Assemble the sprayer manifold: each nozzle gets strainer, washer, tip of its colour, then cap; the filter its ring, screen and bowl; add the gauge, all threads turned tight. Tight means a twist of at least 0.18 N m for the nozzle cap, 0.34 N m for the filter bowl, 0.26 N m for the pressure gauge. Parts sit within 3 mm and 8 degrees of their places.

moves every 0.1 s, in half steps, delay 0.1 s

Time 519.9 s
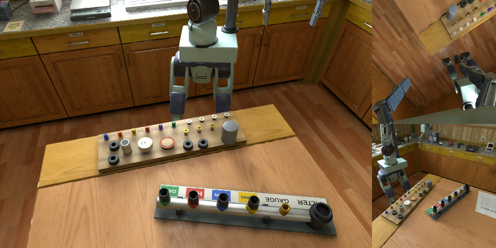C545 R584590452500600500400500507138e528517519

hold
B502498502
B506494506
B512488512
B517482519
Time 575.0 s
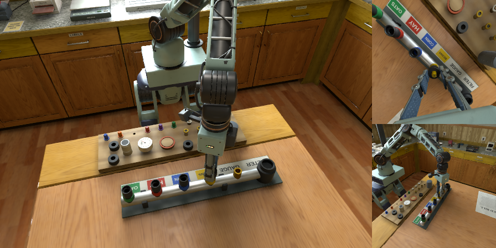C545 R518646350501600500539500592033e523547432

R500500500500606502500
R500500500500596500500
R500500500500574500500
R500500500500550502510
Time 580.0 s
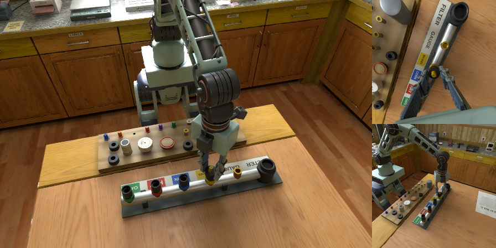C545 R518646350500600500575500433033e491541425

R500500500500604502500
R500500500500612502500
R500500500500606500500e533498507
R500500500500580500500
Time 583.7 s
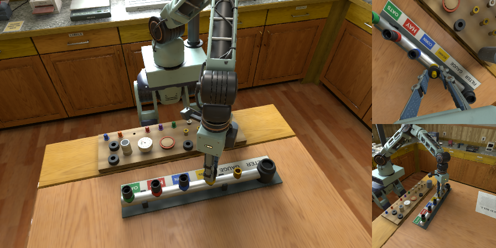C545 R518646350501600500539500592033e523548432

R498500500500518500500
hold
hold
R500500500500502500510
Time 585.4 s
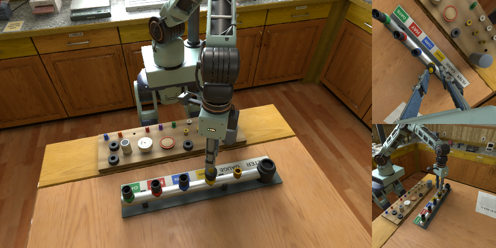C545 R518635354501600500517500598029e519540438

R513492611500416500500
R511494612502426500500
R513498613502418502500
R513500613502404502500
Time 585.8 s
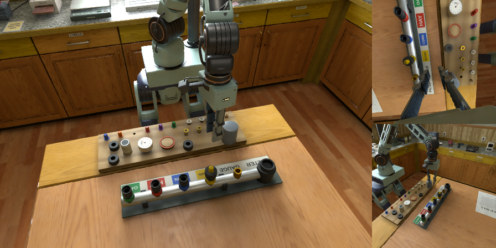C545 R520633377501600500456501590029e510527456

R511506601502400500500
R509516586502398500500
R506536566502398500500
R506556550502402502500
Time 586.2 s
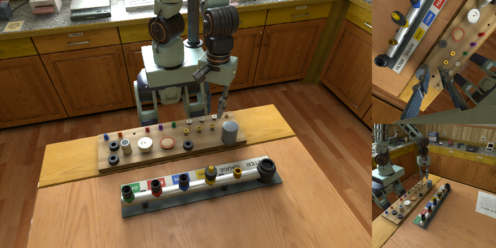C545 R523635400500600499406501534029e496519470

R503572532502412502500
R501574518502424500500e536512472
R501558508502446500500
R501536504500468500500
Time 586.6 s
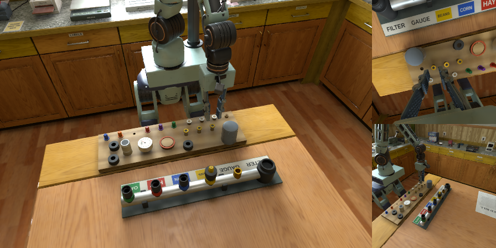C545 R523649408500600500405500467029e500520468

R500516500500486498500
hold
R500500500500500500500
hold
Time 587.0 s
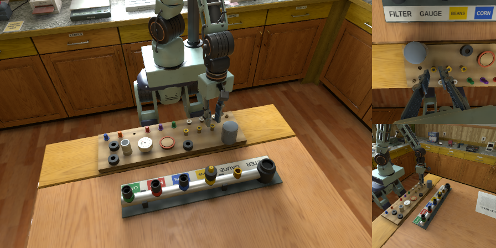C545 R523654408500600500412501453029e502521465

hold
hold
hold
R500510500
R500520500
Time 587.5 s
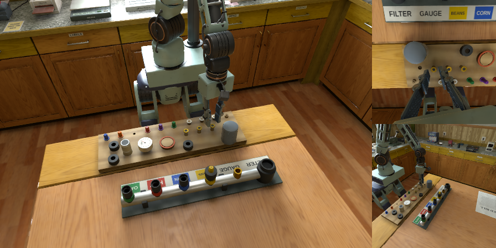C545 R524655408500600500411500454029e502521465

R500522500
R500518500
R500510500
hold
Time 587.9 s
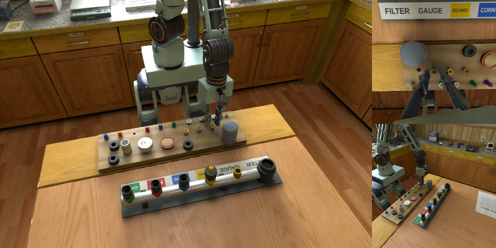C545 R524659408500600500411500454029e505523462

hold
R500500500500500500485
hold
hold
hold
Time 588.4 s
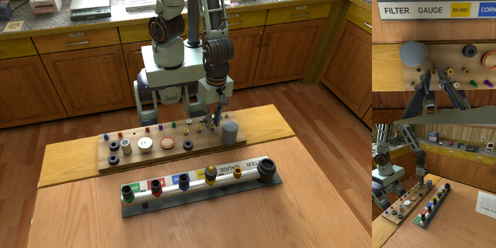C545 R524659408500600500411500454019e505523462

hold
hold
R500500500500500500493
R500500500500500500504
hold
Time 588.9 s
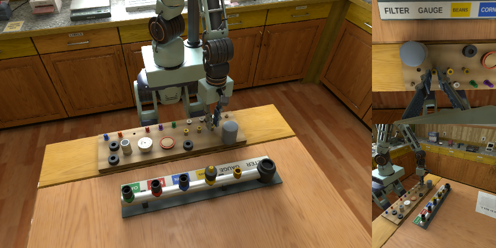C545 R524659408500600500411500454018e505523462

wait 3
R500480500
R500456500
R497430492500506500500
R493416479500514500500
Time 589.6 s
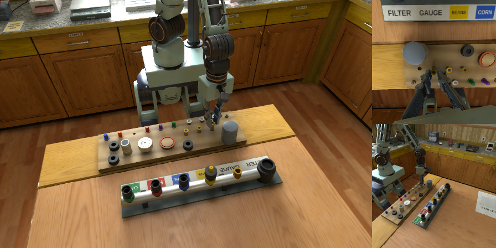C545 R524654408500600500411500454018e502521465

R480410450500518500500
R470420424500518500500
R461444403502518502500
R455466390500516502500
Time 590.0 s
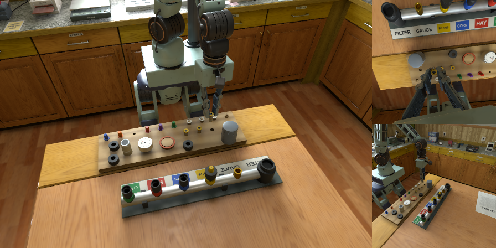C545 R520636399501600500407501464018e496519469

R454486386500514500500
R452496384498512500500
R451502380498512500500e529546411
R454506386498510500500e521552412
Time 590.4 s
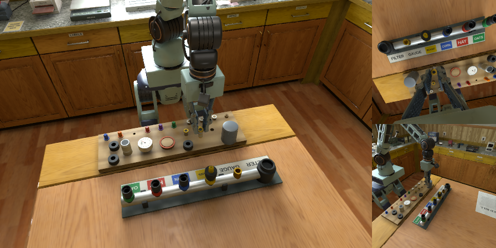C545 R510631374500600501403501475018e503526452

R457510393498510500500
R464514410498512500500
R474516435496512501500
R484516462496510501500
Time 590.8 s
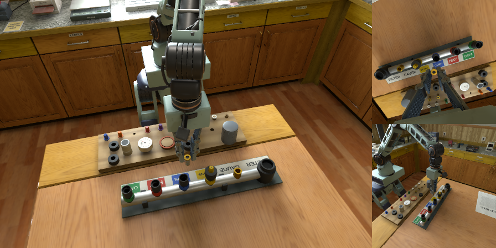C545 R501632350500600502401500483018e505538433

R493510483498508500500
hold
hold
hold
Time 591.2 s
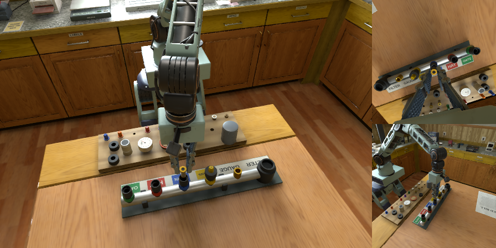C545 R499635345500600501401500489018e505542429

hold
hold
hold
R500510500
R500522502
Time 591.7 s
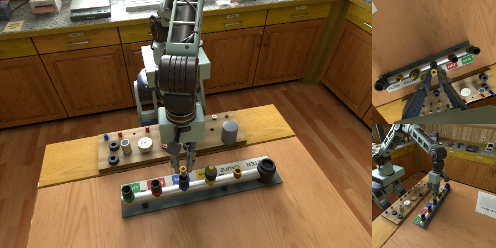C545 R499635345500600500401500489018e505541429

R500528502
R500526500
R500522500
R500518500
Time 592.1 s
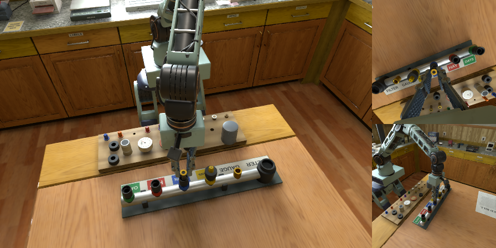C545 R499640345500600500401500489018e506543428

R500516500
R500516500
hold
R500502500
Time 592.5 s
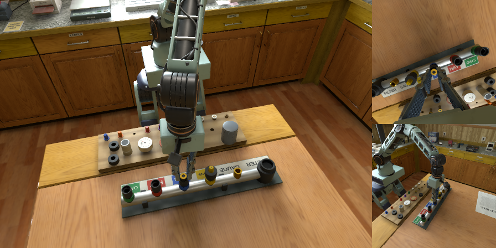C545 R499644345500600500401500489018e506544427

hold
hold
R500500500500500498510
R500500500500500498509
hold
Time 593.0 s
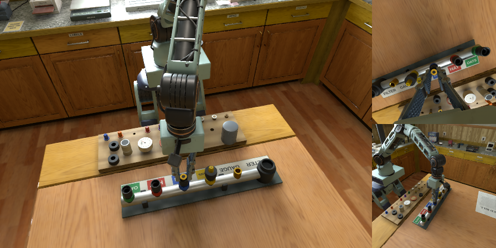C545 R499644345501600500401501489019e506544427

hold
hold
hold
R503486508500494500500
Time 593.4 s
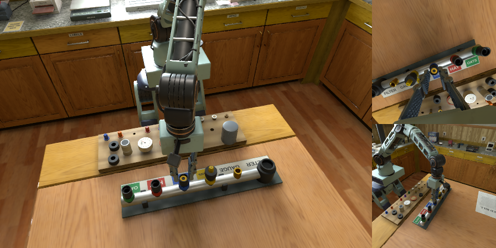C545 R499644345501600500401501489027e506544427

R509472521500490500503
R520474550500486500500
R528482577500484502500
R535488598500486502500
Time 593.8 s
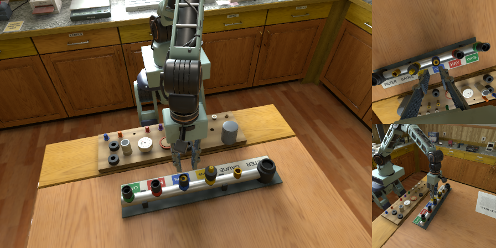C545 R502640353501600500402501481031e505539432

R541492607500488500500
R541498611500488500500
R539500607502488500500
R541500611502486500500
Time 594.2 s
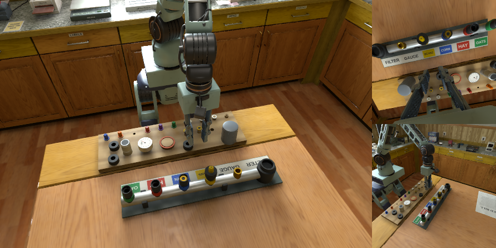C545 R510639377500600499404500471031e504527451

R541500609502486500500
R541504609502486500500
R540510605502486500500
R540524603502484502500
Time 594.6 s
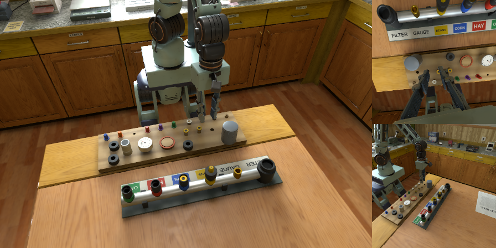C545 R519639401501600499408500461031e496520468

R535540598502482502500
R528556575502480500500
R519564548502482498500
R510556525502488500500
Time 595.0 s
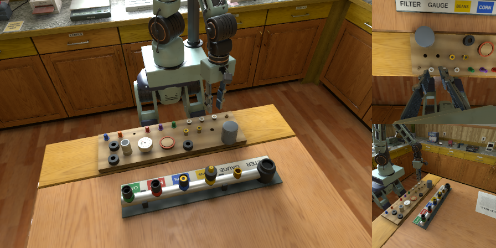C545 R526649420500600499414499448031e493518474

R503538510502492500500
R500518502
hold
hold
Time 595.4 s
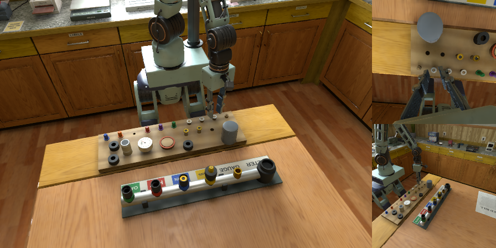C545 R526657422500600500417500444030e498519471

hold
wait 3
R500508500
R500518500e521506493
R500520502
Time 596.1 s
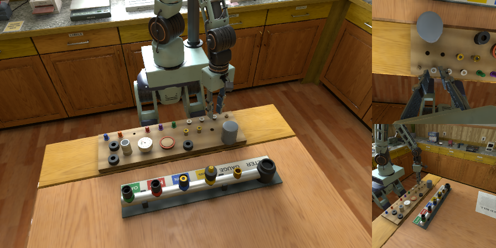C545 R526658422500600500417500444031e499520470

R502516502
R500510500
hold
hold
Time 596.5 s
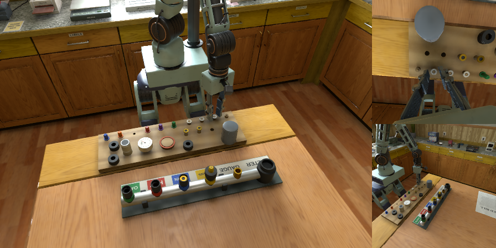C545 R527661422500600500417500444030e502521469

R500498500500500500485
hold
hold
hold
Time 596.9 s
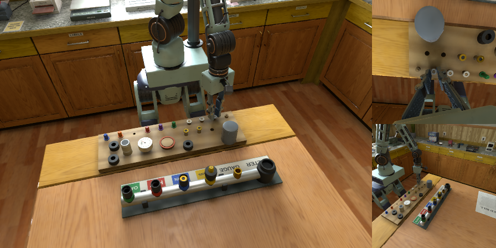C545 R527661422500600500417500444018e502521469

R500500500500500500496
hold
hold
R500482500
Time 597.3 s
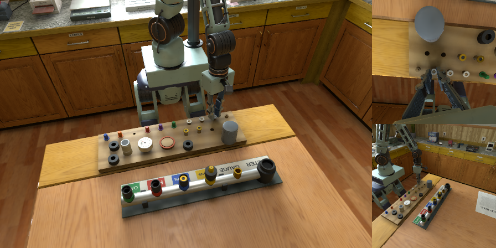C545 R527661422500600500417500444018e502521469

R499458496500504500500
R494432485500510500500
R487418468500516500500
R477424439500520500500
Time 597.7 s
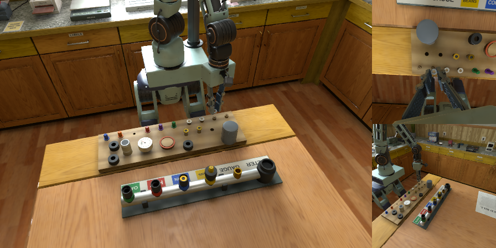C545 R526649420501600500414500448018e496519473

R468440412502522502500
R462460395502520502500
R459478389500516500500
R457492387498516500500
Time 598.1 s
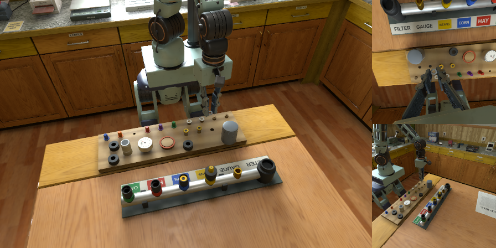C545 R519638401501600501408501462018e495519471

R456498385498516500500
R458502385498514500500
R458502385498512500500
R459504387498512500500
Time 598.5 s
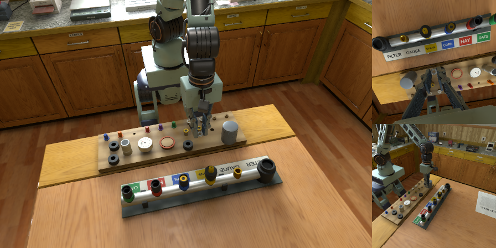C545 R510637376501600501404501472018e503525454

R459506389498512500500e516552417
R462508397496512501500e510554422
R469512414496514501500
R477514441498514500500
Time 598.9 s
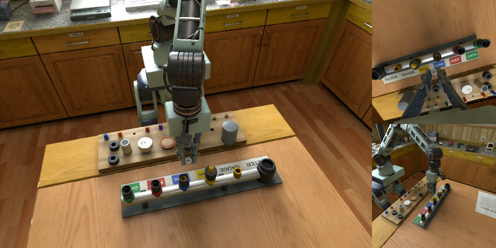C545 R501638352500600501402501481018e507537435

R489516467498512500500
R496510486
R499502496
hold
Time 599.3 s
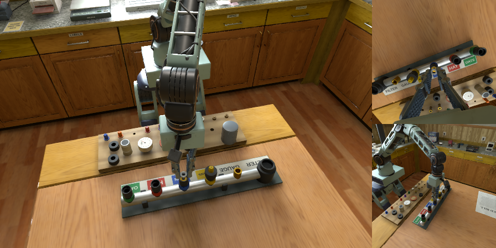C545 R499641345500600500401500488018e506543428

hold
hold
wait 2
R500510500
R500518500
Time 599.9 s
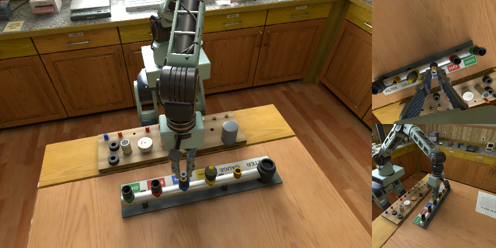C545 R499641345500600500401500488018e506543428

R500518500
R500512500
R500508500
hold
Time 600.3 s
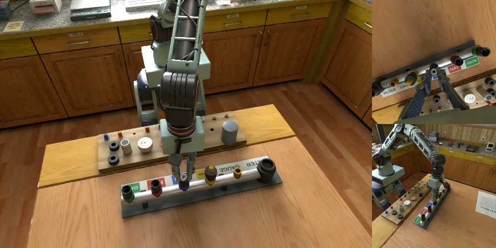C545 R499644345500600500401500488018e507544427

hold
hold
R500498500500502500511
hold
hold
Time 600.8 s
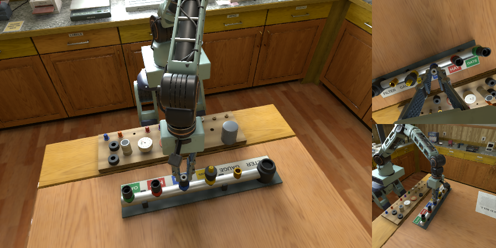C545 R499644345500600500401500489020e507544427

hold
hold
hold
R493486507500506500500
R480474515500512500500
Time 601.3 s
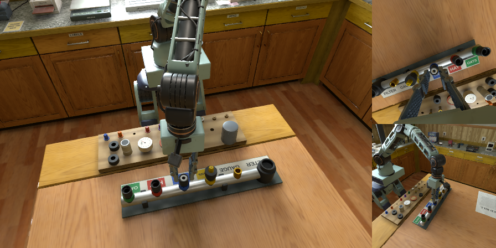C545 R499644345500600500401500489029e507544427

R455474535500518500500
R429482553500520500500
R413488568500520500500
R406494571500518500500
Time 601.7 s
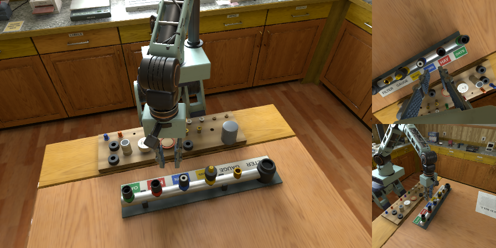C545 R487639354501600500400501503029e503537433

R404498573502516500500
R404500573502516500500e471474533
R402500576502520500500
R404500573500520502500
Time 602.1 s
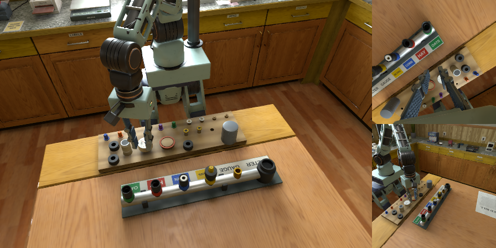C545 R465639370501600499401501516029e495530442

R404502573500520502500
R404506573502520502500
R406516571502520502500
R411530568502522500500
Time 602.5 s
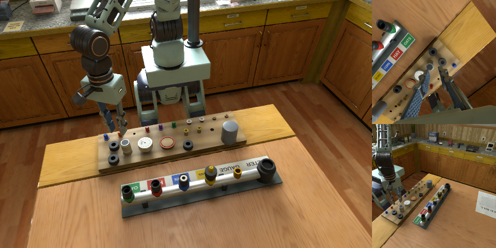C545 R444640386501600499405501531029e488525448

R428546558500524500500
R445558541500524502500
R471554521502520502500
R489540508502514502500
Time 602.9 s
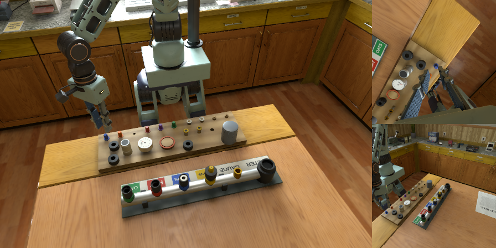C545 R429651397501600500412501548029e481527445

R498520502500506502500
hold
hold
hold
hold
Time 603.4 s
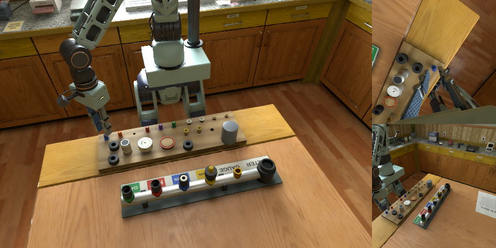C545 R429654398501600500414501552029e481529441

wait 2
R500510500
R498520500e502510484
R500524500
R502522500
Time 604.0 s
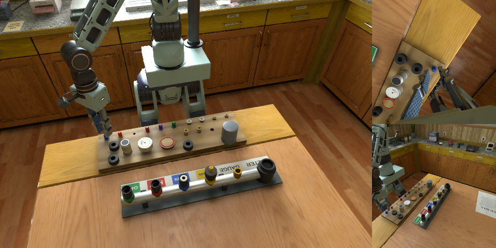C545 R429657398501600500414501551029e481530439

R500520500
R500516500
R500510502
hold
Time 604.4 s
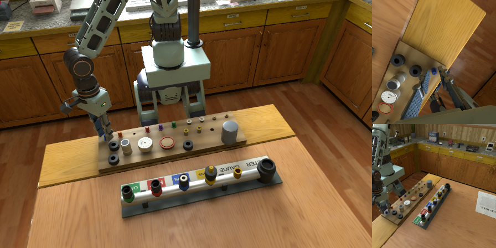C545 R429661398501600500414501551029e480532436

hold
R500500500500500500481
hold
hold
